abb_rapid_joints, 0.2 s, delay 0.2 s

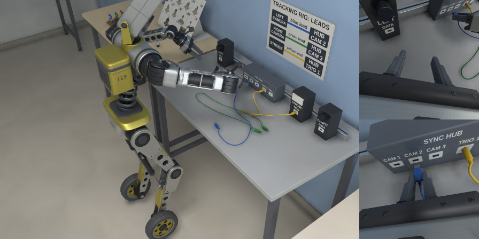R joints 75 33 -106 94 -164 58 94, 588 -136 47, 79 0 -62, 1 -100 1, 17. L joints 30 48 -36 119 -128 60 9, 485 141 129, 57 -48 -67, -64 -77 0, 54. Torso joints 431. Base. Camera -527 -1461 1226, 36 68 -64, 86 -51 -6
T_ROB_R: MoveAbsJ [74.8,33.3,-105.8,94.3,-163.8,57.7,94.3], vmax, fine, tool0;
T_ROB_R: g_MoveTo 16.9;
T_ROB_L: MoveAbsJ [30.0,48.0,-36.5,119.2,-128.3,59.7,8.9], vmax, fine, tool0;
T_ROB_L: g_MoveTo 53.9;
Set_torso [431.0];
Set_base [0.0,0.0,0.0];

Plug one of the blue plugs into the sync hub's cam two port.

T_ROB_R: MoveAbsJ [74.8,32.5,-105.5,92.7,-163.2,57.0,93.6], vmax, fine, tool0;
T_ROB_R: g_MoveTo 8.1;
Set_base [0.2,0.0,0.0];
